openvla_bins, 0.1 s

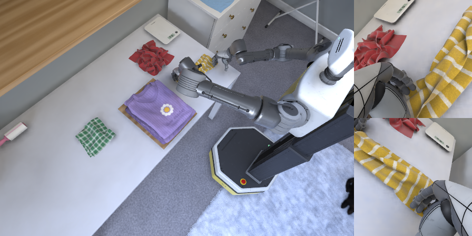R 292 -346 1520, 10 56 82, -74 -52 44, 71, tips 11 7 134, 25 95 136, 7 94 135, -11 95 131. L 31 -232 1444, 8 64 77, 50 64 -58, 71, tips 11 -7 134, 25 -94 135, 7 -94 135, -12 -95 131. Base. Camera 1250, 9 -40 -91

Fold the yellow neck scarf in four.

128 129 129 128 128 128 175 128 128 128 128 128 128 128 128 128 128 128 128 128 128 129 128 128 128 176 128 128 128 128 128 128 128 128 128 128 128 128 128 128 128
